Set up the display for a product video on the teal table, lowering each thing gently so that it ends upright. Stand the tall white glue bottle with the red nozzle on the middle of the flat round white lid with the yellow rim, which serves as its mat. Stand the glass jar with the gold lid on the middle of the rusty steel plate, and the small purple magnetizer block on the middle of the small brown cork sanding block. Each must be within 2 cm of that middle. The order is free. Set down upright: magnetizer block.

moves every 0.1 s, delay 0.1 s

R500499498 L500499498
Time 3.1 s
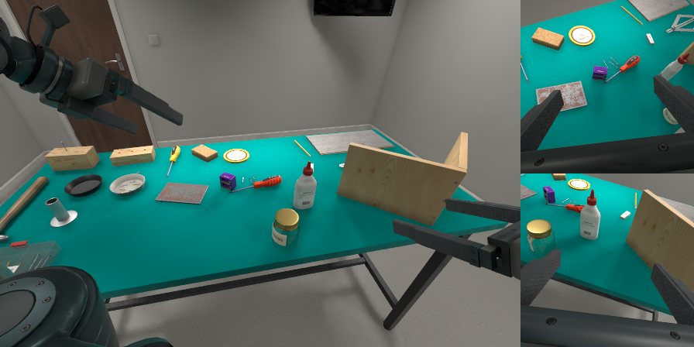C536 R575577327469550581593497537128e635610236 L441550370542567561591471469128e347544291

L501504503501500500500
L503511509502501501500
L507522519503502502500
L511532527505502503465
L513541533506503503500
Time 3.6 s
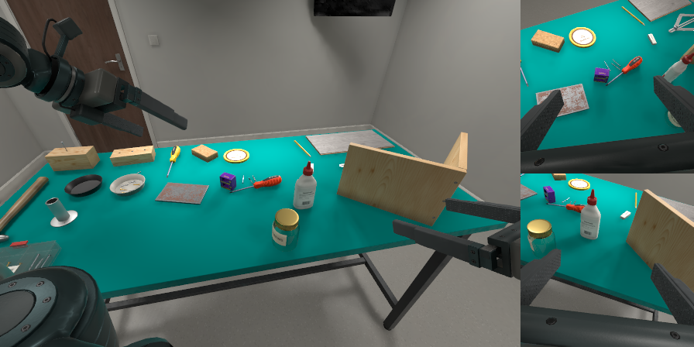C536 R575577327469550581593497537128e635610236 L443555374542567561590473467114e347544292

L515546534507503504500
L516549534507504504500
L517550533508503504500e508506526
L518551532508503504500e508507528
L519551530508503504500e511509532
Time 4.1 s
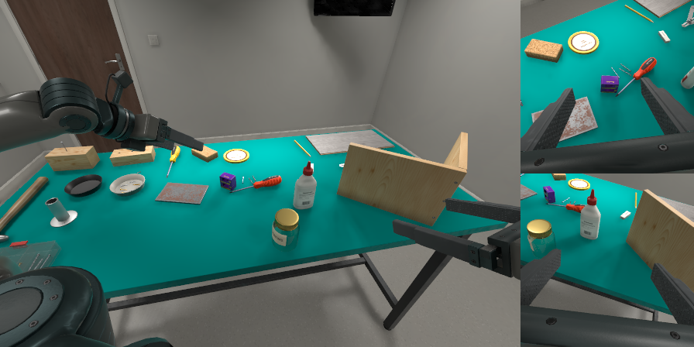C536 R575577327469550581593497537128e635610236 L449576390542563566590482461093e349545299

L520552528508504504500e513512534
L521553526507504504500
L522553523508504504500
L522552521507503504500
L520547517507503504500
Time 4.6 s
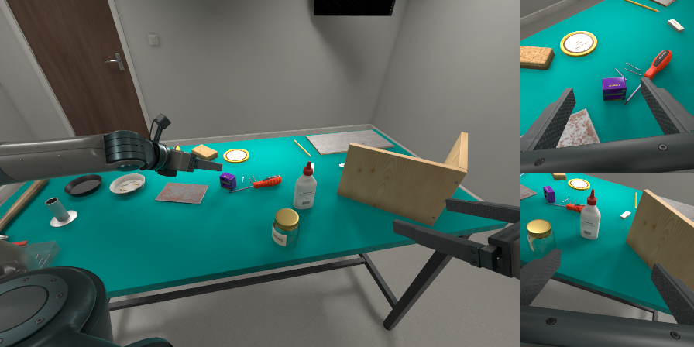C536 R575577326469550581593497537128e635610236 L458600402542558570588492454093e354550313

L518540513506502503500
L514532509505502503500
L511525506
L507516504502501502500
hold
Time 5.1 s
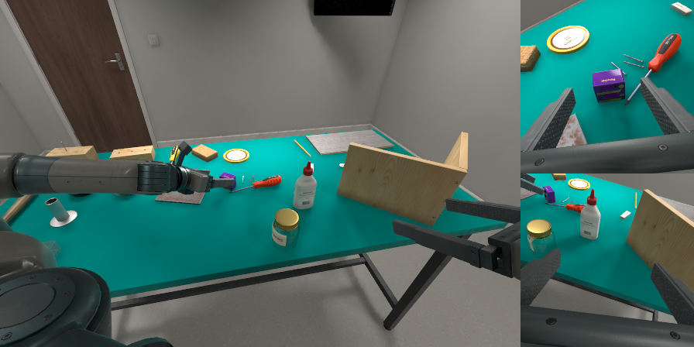C536 R575577326469550581593497537128e635610235 L465616407542554573587499451093e361555326

hold
L501499498
hold
hold
L502501503
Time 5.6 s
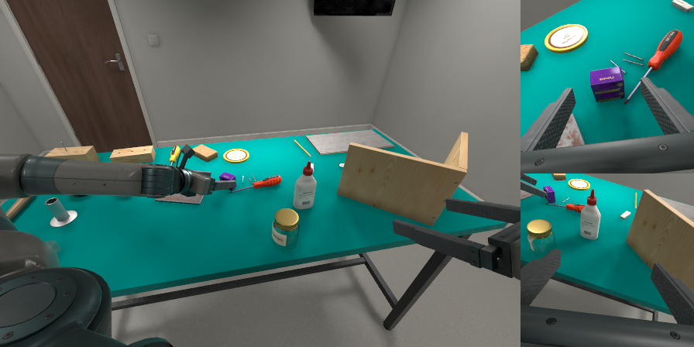C536 R575577326469550581593497537128e635610236 L465617407541554573587500451093e362556327

L505504508
L509509515
L512513521
L513515523
L513515522
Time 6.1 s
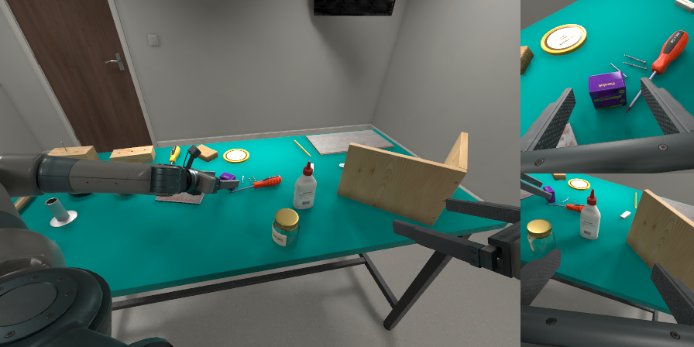C536 R575577326469550581593497537128e635610236 L469622414542554573587500450093e366559333

L511513518
L509509513
L505505508
L502502503
hold
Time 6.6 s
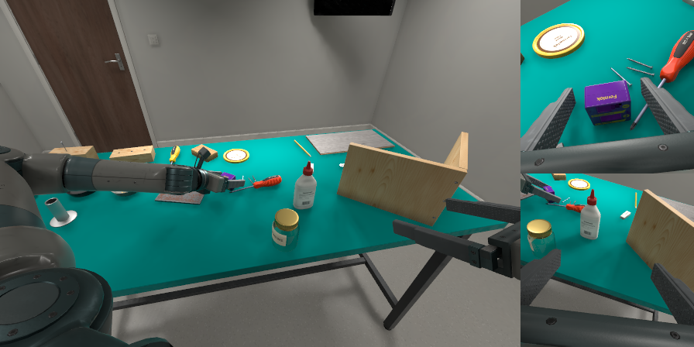C536 R575577326469550581593497537128e635610235 L472626420542554573587500451093e371562337

L500499499501500500460
L500499499501500500460
L501499499500500500460
L501498499500500500487
hold
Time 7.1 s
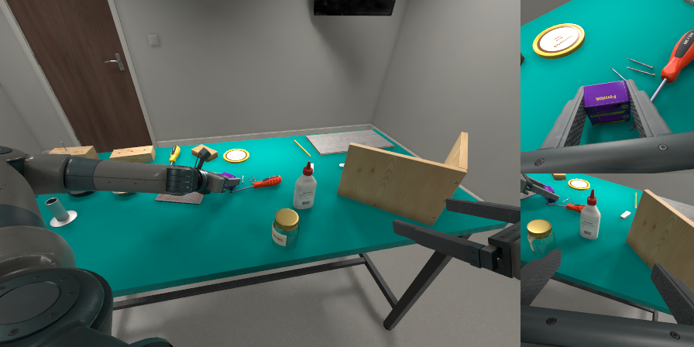C536 R575577326469550581593497537128e635610235 L472626420542554573587500451052e371562338

hold
L500498498500500500490
L500494498
L500486498
L500475499
L500466499
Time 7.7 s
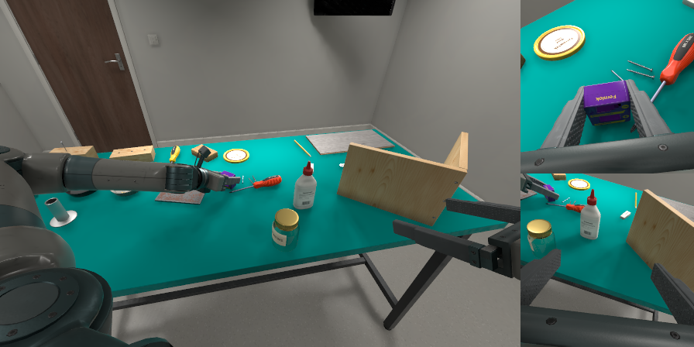C536 R575577326469550581593497537128e635610235 L472623420541554573587500451052e370561337

L500464499
L500468498
L500477499
hold
hold
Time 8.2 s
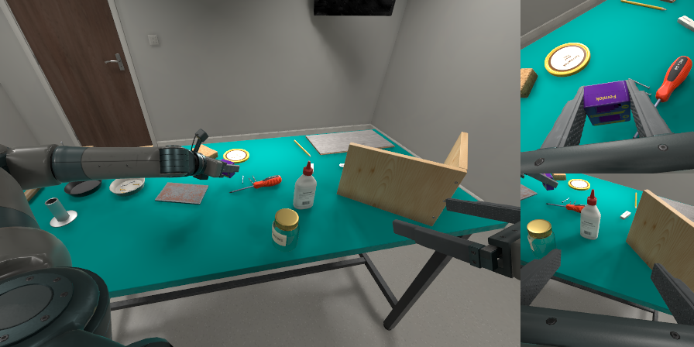C536 R575577326469550581593497537128e635610235 L472611420542554573587500451052e369559335

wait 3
L501498498
L501497497
hold
hold
L500498498
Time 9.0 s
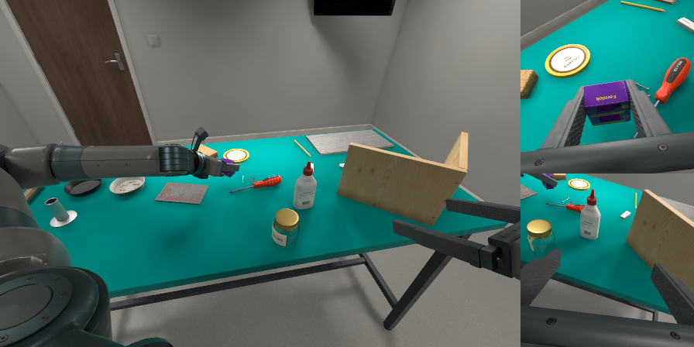C536 R575577326469550581593497537128e635610235 L472611420542554573587500451052e369559335

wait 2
L490498505500498500500
L478498513500496500500
L463498524500493500500
R500499499 L453499532501491499500
L449499540501489500500
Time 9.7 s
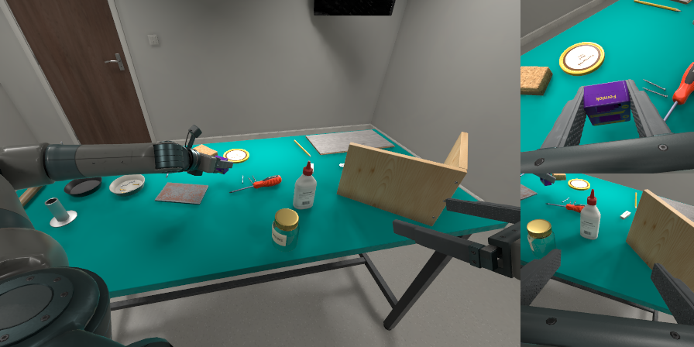C536 R575577326469550581593497537128e635610235 L462611427537554576590500456052e366557332

L448499546501489500500
L452498551500488500500
L457498555500488500500
L465498560500488500500
L472498563501488500500e526510531
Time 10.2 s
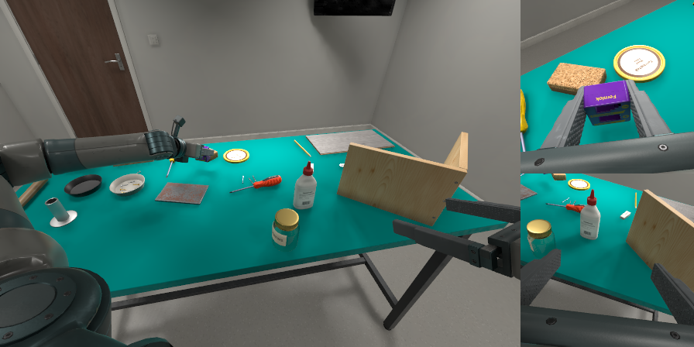C536 R575577326469550581593497537128e635610235 L442611450524554581596499472052e368558335

L482499564501487500500e533511536
L489500560501487501500e538509538
L495506549500490501500
L498511536
L499514520
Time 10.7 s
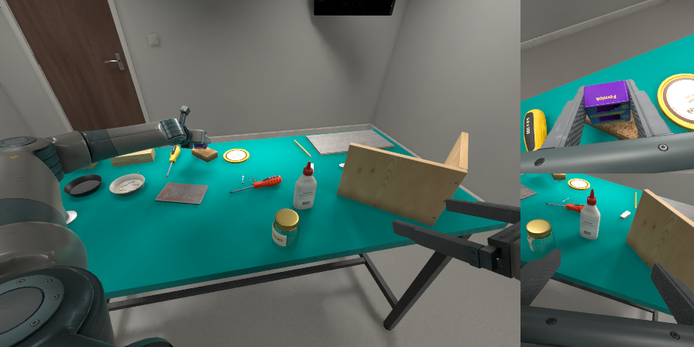C536 R575578326469550581593497537128e635610235 L436613473511554583599500487052e380562346

L500514508
L500511501
L501508499
L501504499
hold
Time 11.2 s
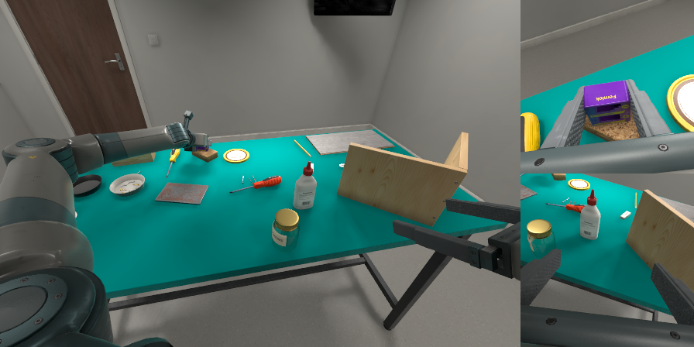C536 R575577326469550581593497537128e635610235 L436619477511554584599500488052e384564350

hold
L500500498500500500540
L500500498500500500540
L500499498500500500529
hold
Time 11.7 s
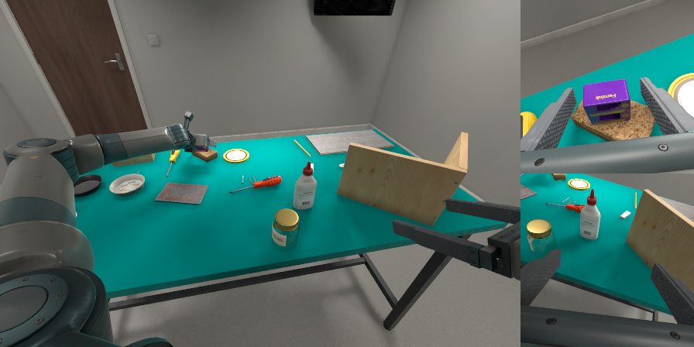C536 R575578326469550581593497537128e635610235 L436619477510554584599500488094e384564350

hold
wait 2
R500498498 L501496499
R500492498e500494500 L501491499e502494502
R500485498e500487500 L501483499e502486502
R501476498e500478501 L500475499e502478502
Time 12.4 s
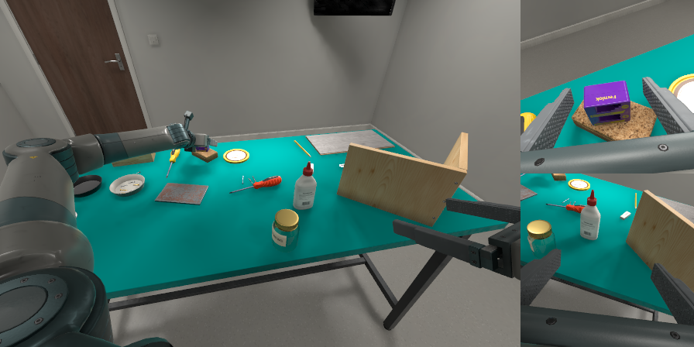C536 R575577326469550581593497537128e635609235 L436619477510554584599500488098e384564350

R501470498e501473503 L500469498e501475501
R501469498e500472503 L500469498e501475501
R500471499e500473502 L500470498e502475501
R500473499e499475501 L500473499e502475502
R500474499e499475500 L501473499e502475502
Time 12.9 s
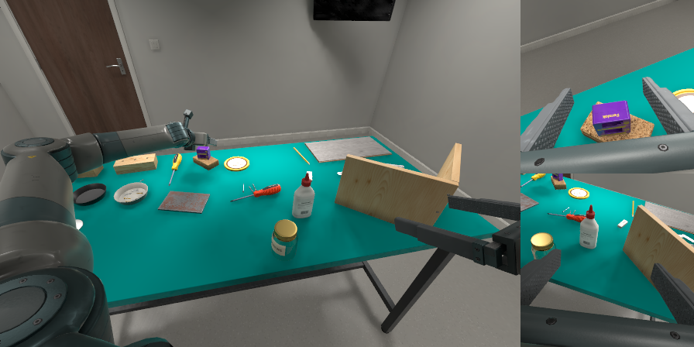C536 R575576326469550581593497537128e635609236 L436618477510554584599500488098e384565350

R500473498e499475500 L501472499e502474502
R500473498e499474500 L501471498e502474502
R500472498e500474500 L500470498e502473502
R500472498e500474500 L500471498e502474502
R500474498e499475499 L500473499e503475502
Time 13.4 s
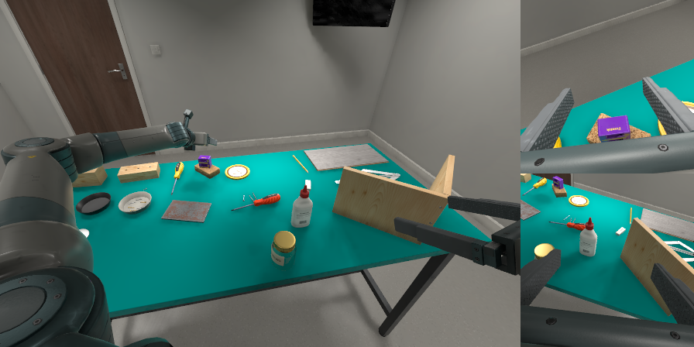C536 R575576326469550581593497537128e635609236 L436617477510554584599500488098e384565350

R500479498e498480496 L501479499e503476503
R500487498e498487496 L501486499e503484502
L500493498e502492501
R501498499
hold
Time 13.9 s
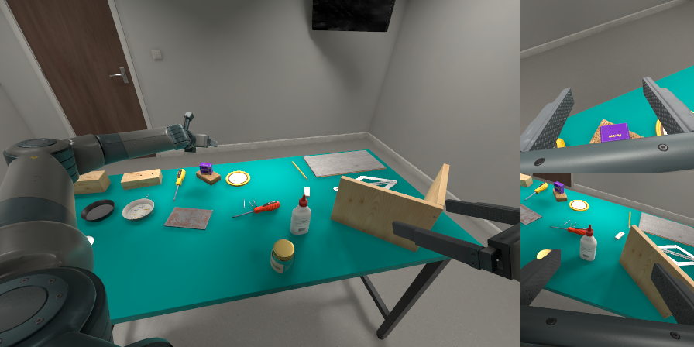C536 R575578326469550581593497537128e635610235 L436619477510554584599500488098e384564350

hold
R500498498
hold
L504497492500502500500
L510497482500504500526
L519496468500508500500
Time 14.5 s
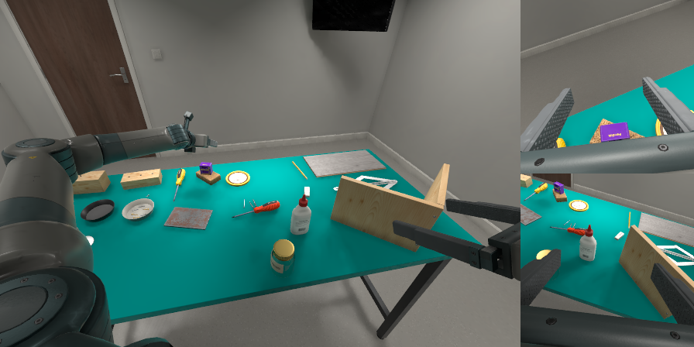C536 R575578326469550581593497537128e635610235 L437619475512554583599500486098e383564349

L527496455500511500500
L531495446500513500500
L534495441499513501500
L536496439499514501500
L537497438499515501500
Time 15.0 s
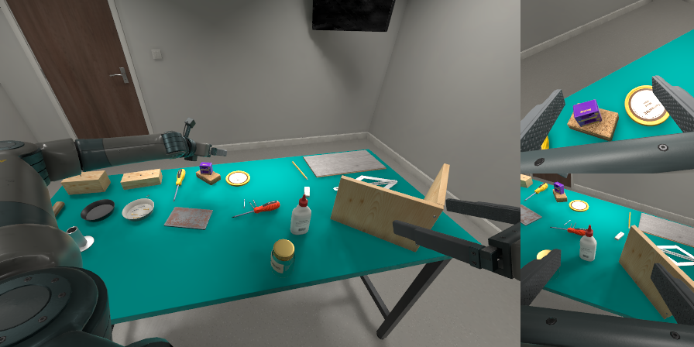C536 R575577326469550581593497537128e635610235 L448618456524554580596501471124e376562342

L536498439499517500500
L536497440499520500500
L536497440498522500500
L536498438498523501500
L537499436498522501500
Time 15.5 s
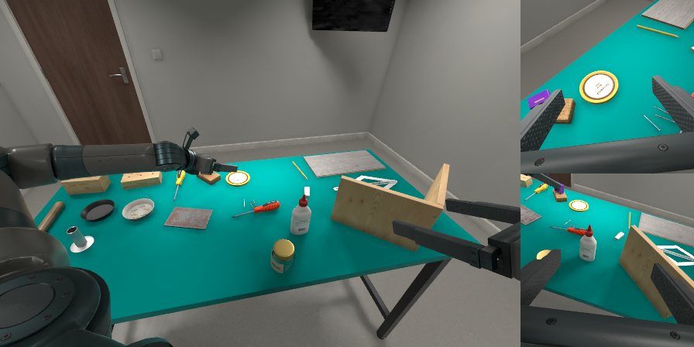C536 R575577326469550581593497537128e635610235 L465617428546556569583501444124e367558333

L537499435499521501500
L537501435499521501500
L537503434499522501500
L536506436499523500500
L534508437498523500500
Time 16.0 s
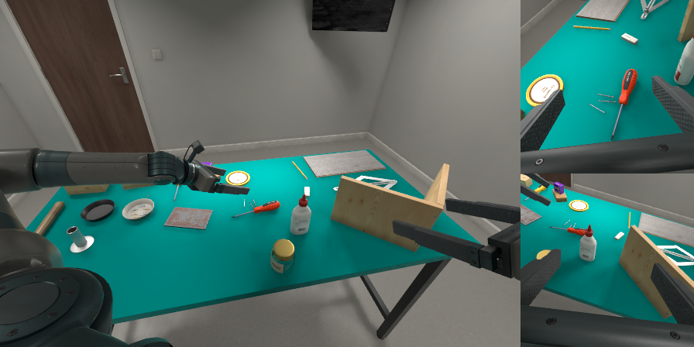C536 R575577326469550581593497537128e635610235 L479618403562558553563502423124e364557330

L533512439498522501500
L533516439499519501500
L533520439499516501500
L531524439499514500500
L530527442499513500500
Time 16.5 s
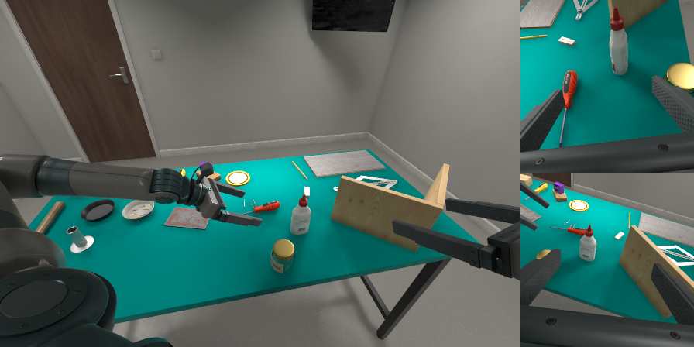C536 R575577326469550581593497537128e635610235 L493625377574559532539501408124e365558331

L528530444499512500500
L525531450499511501500e519519521
L521529458499510501500e519518519
L517524467500508500500e516515516
L512519474500506500500
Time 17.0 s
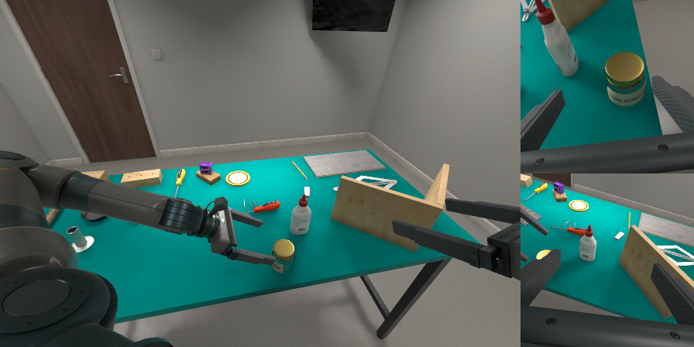C536 R575577326469550581593497537128e635610235 L504639355578560517522500402124e373566340

L508513482500504500500
hold
hold
hold
hold
L507504500
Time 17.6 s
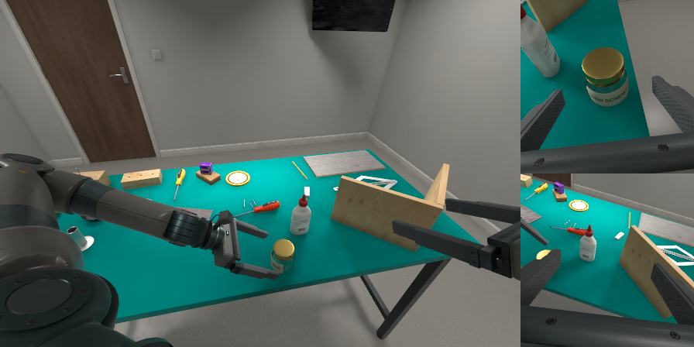C536 R575577326469550581593497537128e635610235 L506642351579560515518500402124e375569341

L515510502
L523517504499501501500
L528521505
L529521505
L527520504
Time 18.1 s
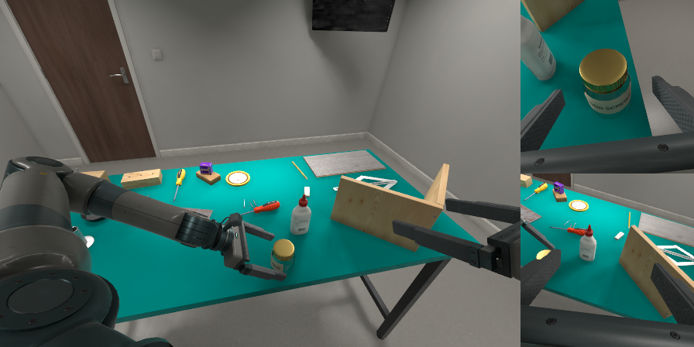C536 R575578326469550581593497537128e635610235 L513647352578561514517499402124e382574347

L522516503
L517512503
L510507501
hold
hold
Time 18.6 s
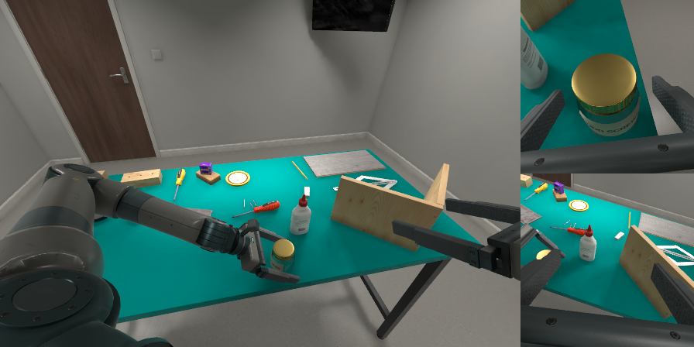C536 R575577326469550581593497537128e635610235 L522655354578561513517499402124e390581352

L500499498500500500460
L500499498500500500460
L500499498500500500460
L500499499500500500473
hold
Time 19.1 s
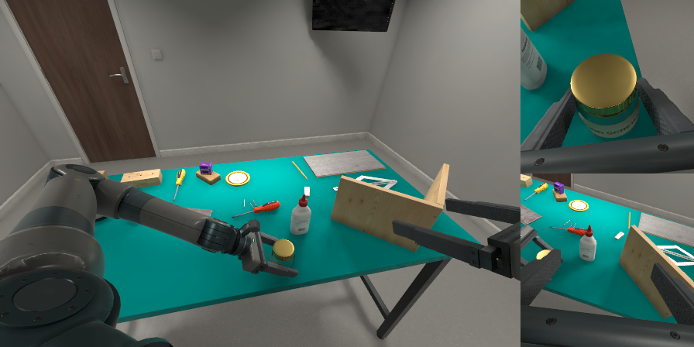C536 R575577326469550581593497537128e635610235 L522655354578561513517499402071e391582352

hold
L500498499501500500490
L500491499501500500490
L500482498500500500490
L500471498
L500465498
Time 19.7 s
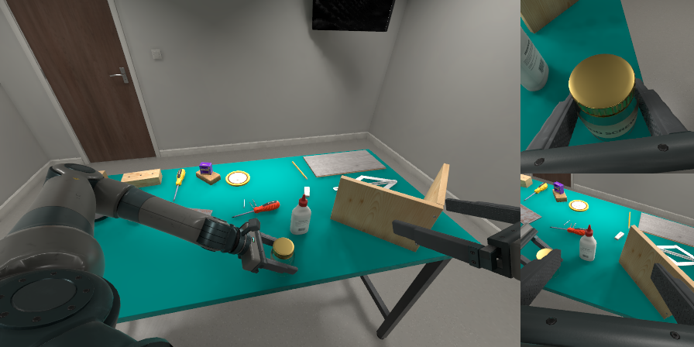C536 R575578326469550581593497537128e635610235 L522653354578561514517500402071e390581352

L500465499
L500471499
L500482498
hold
hold
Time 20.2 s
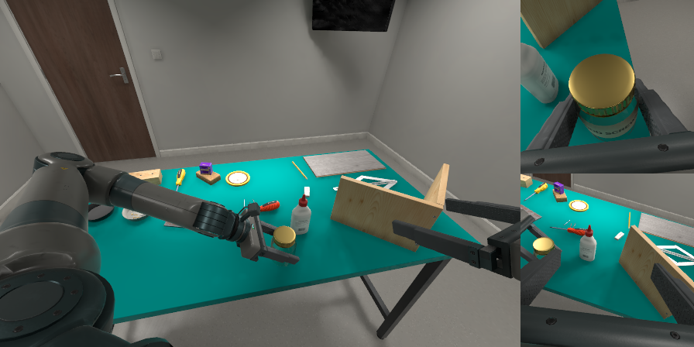C536 R575577326469550581593497537128e635610235 L522640354578561513517499402071e388573352

hold
L492499508501497500500
L484499519501493500500
L472499532500488500500
L465498539500484500500
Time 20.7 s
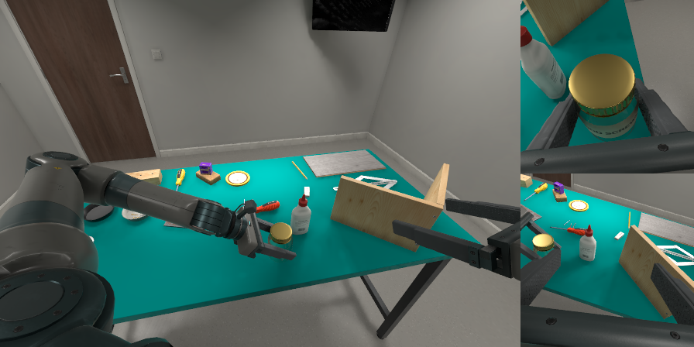C536 R575577326469550581593497537128e635610235 L517640359577561519524499403071e385572350

L457498546500482500500
L453499548501480500500
L450498548501480500500
L447499547501479500500
L445498545500479500500
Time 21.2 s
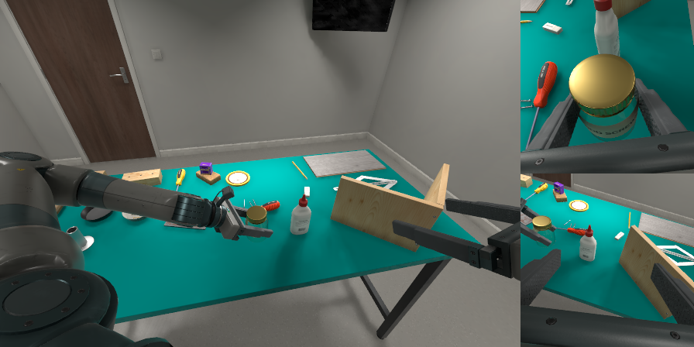C536 R575577326469550581593497537128e635610235 L500640378570561538548500412071e376568342

L444498542500479500500
L442498539500479501500
L441498537501479501500
L438499534501479501500
L437498531501479500500
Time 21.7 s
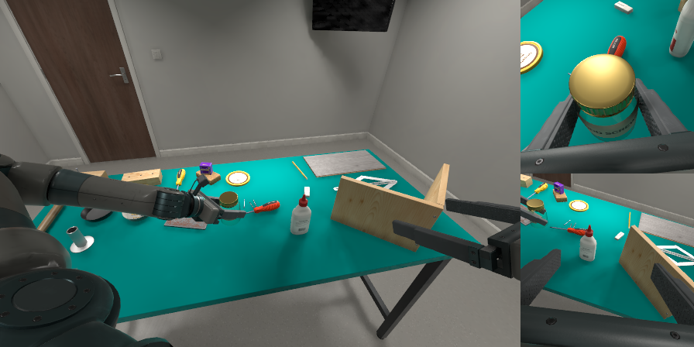C536 R575577326469550581593497537128e635610235 L475640397555561557573500431071e367561333

L435498527501479500500
L434498524500479500500
L435500519500479500500e488490483
L438502516500479501500e491495487
L447508511501482501500
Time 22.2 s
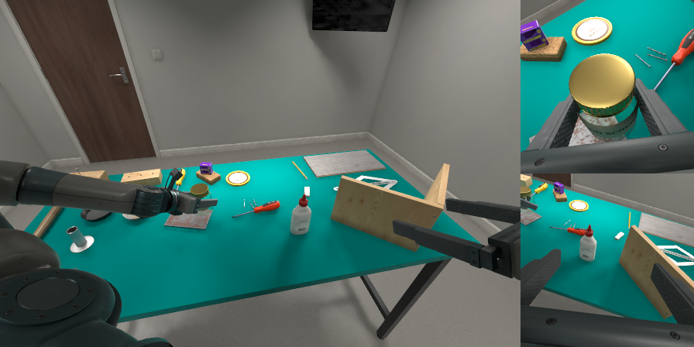C536 R575577326469550581593497537128e635609235 L447640409534561572590500457071e361554325

L456515509501487501500
L470524505500493500500
L482527502500497500500
L493524500
L498517499
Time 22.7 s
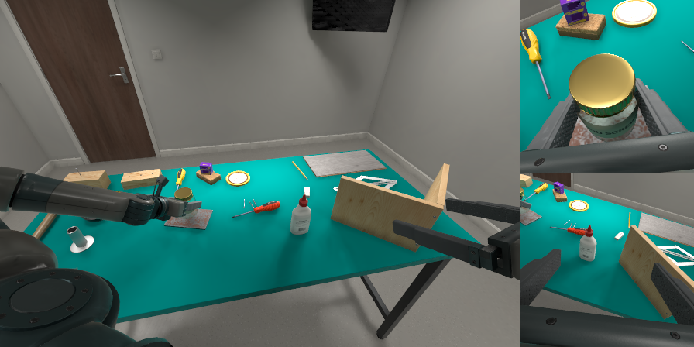C536 R575577326469550581593497537128e635610235 L431650412523560576596500471071e361555324

L500511498
L500507498
L500504498
hold
hold
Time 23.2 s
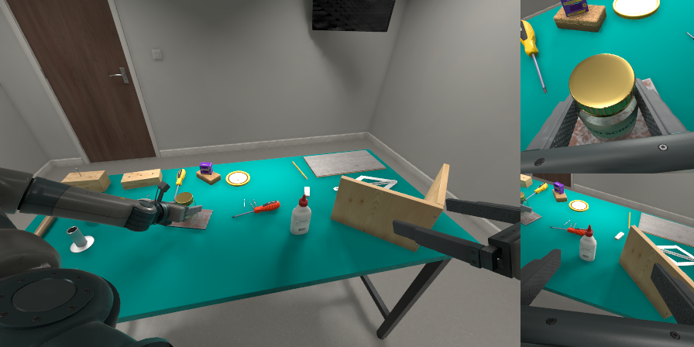C536 R575577326469550581593497537128e635610235 L431653413523560576596500471071e362557326

hold
L500501498500500500540
L500501498500500500540
L500501498500500501540
L500498499500500501514
hold
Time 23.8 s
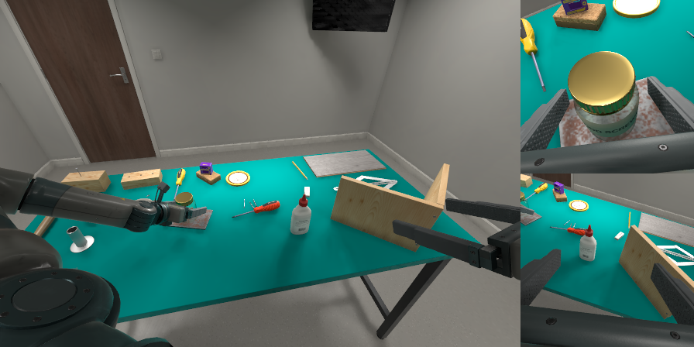C536 R575577326469550581593497537128e635610235 L431654412523561576596500471118e362557326

hold
hold
hold
L500488496
L499476492
L497458487
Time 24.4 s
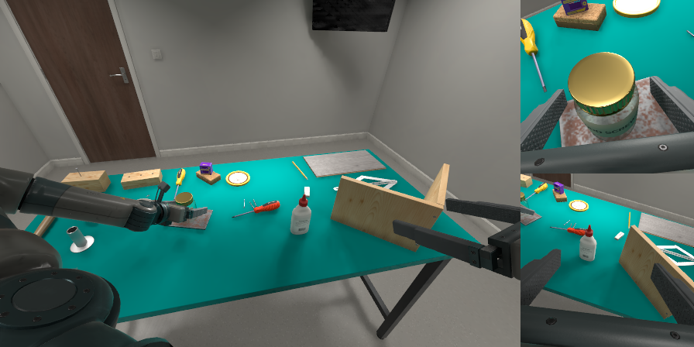C536 R575577326469550581593497537128e635610235 L431653412523561576596501471118e362557326

L497446484500500499500
L502440482
L511441481500501499500e488478474
L527452483501508499500e493488483
L541464485501515499476e498493494
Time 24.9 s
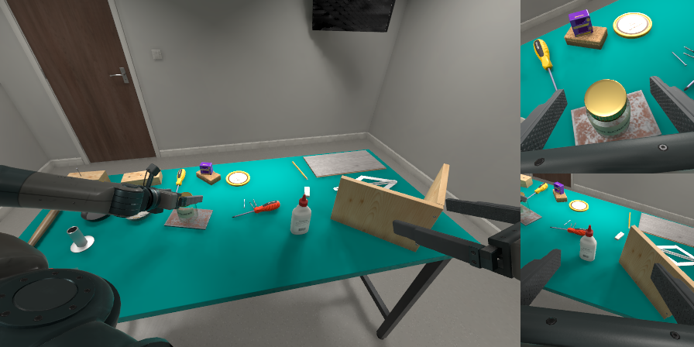C536 R575577326469550581593497537128e635610235 L431632406523561576596500471118e356546315

L556477487501520499500e503500508
L565485487502522499500
L571493487502522498500
L573498486502522498500
L573502486501522498500
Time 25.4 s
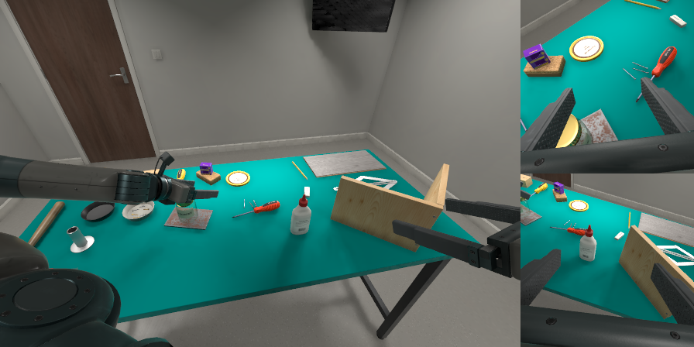C536 R575578327469550581593497537128e635610235 L457622400546559567583499444094e358548320

L573506486501523498500
L571510486501522498500
L570513486502522498500
L569516486502522499500
L568518486502522499500
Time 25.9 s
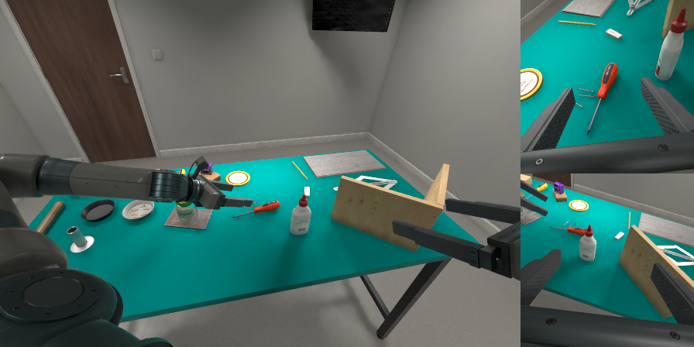C536 R575578326469550581593497537128e635610235 L485625395565557551563498422094e366559333

L567519487501521499500
L563521487501519499500
L555520488501517499500e539523531
L545517489501514499500e535516526
L535513492501511499500e529509521
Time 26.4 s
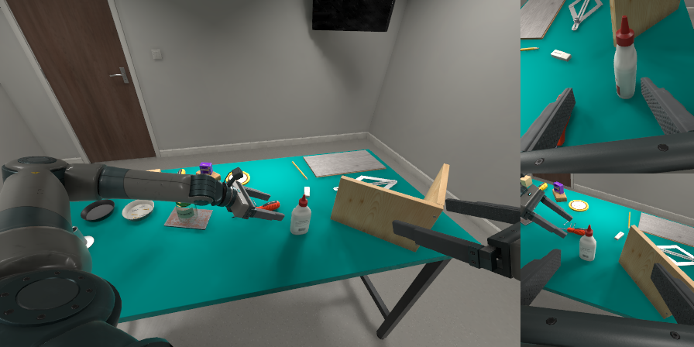C536 R575578326469550581593497537128e635610235 L513635389578555530537499407094e382573347

L527510493501509499500
L517506495
hold
hold
hold
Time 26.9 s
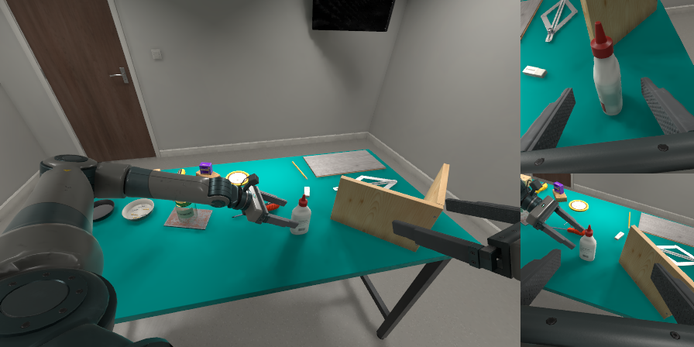C536 R575577326469550581593497537128e635610235 L524639387582554521525500403094e391576353

L507504500
L514509502500500501500
L524515504
L529518506
L530519506e532514515
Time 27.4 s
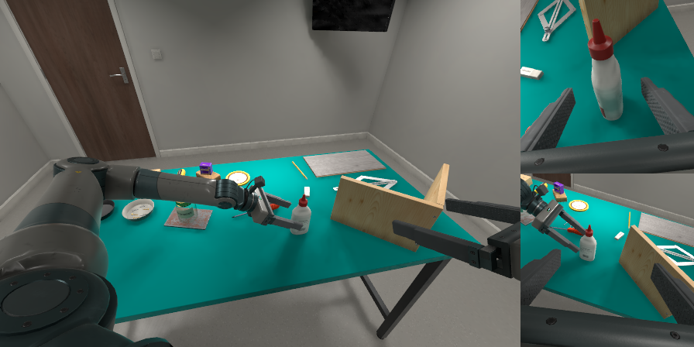C536 R575577326469550581593497537128e635610235 L530643389581554521525500403094e395579355

L527517506e530512513
L522513505e526509511
L516509503e520510507
L509505501e512507504
L504502500
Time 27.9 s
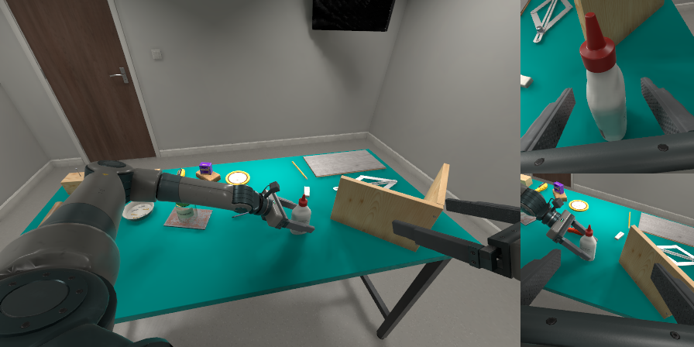C536 R575577326469550581593497537128e635609235 L540650391581554521525500403094e406584360

hold
L500499498500500500460
L500498498500500500460
L500498498500500500460
L500499499500500500482
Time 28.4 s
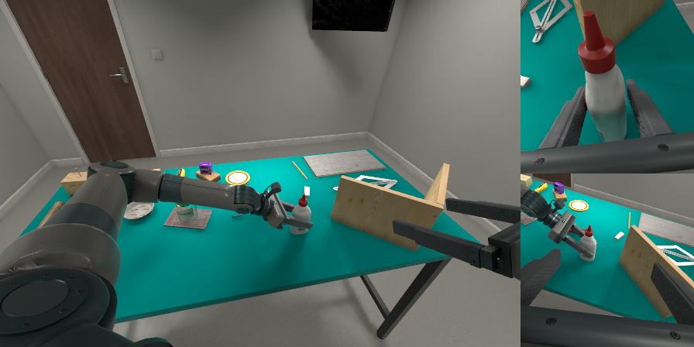C536 R575577326469550581593497537128e635609235 L540650391581555521525500403042e407585360

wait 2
L500497499501500500493
L500491499501500500504
L500482499
L500470498
L500463498
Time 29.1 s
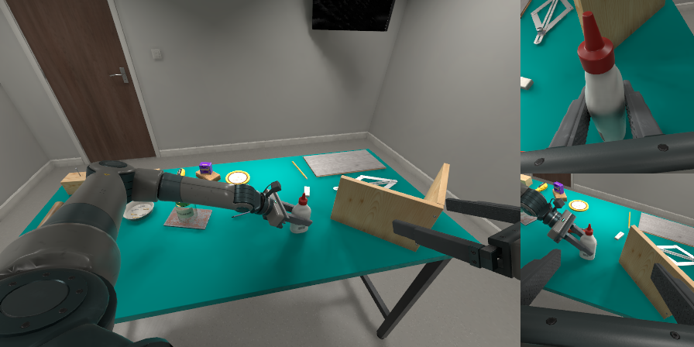C536 R575577326469550581593497537128e635609235 L540648391581554521525500403041e406584360

L501464497
L500471498
L500482498
hold
hold
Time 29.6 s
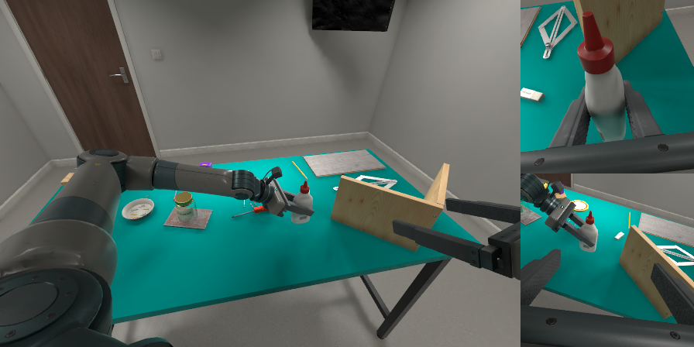C536 R575577326469550581593497537128e635609235 L540635391581554521525500403041e404576361

hold
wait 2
L494498507500497500500
L486498517500494500500
L474499532500489500500
L466499542500485500500
